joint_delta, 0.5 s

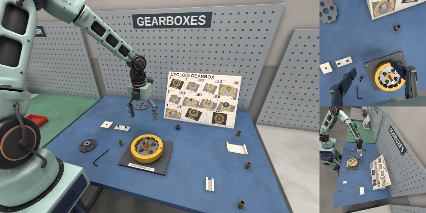R joints -12 34 -36 112 29 42 -38, 466 -134 136, 1 -1 -100, -5 -100 1, 113. Torso joints 440. Base. Camera -81 -398 584, 80 25 -54, 28 -96 -3

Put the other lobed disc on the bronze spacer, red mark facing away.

R455630508267533598670507 B500500500
